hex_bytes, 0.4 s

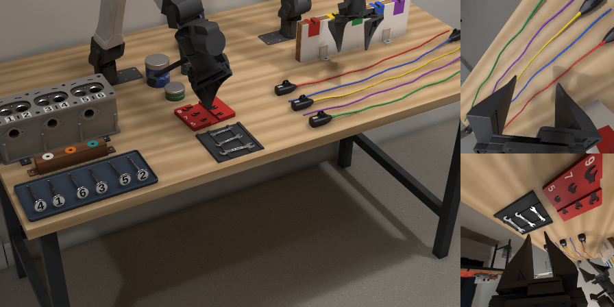R -61 1001 1579, 43 90 6, -14 0 99, 26. L 328 995 1846, 13 93 -35, -86 28 43, 75. Camera 1883, 0 59 81, 100 0 0

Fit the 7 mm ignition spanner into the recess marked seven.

6F5743A0D61676C35BB82800800800800800800000
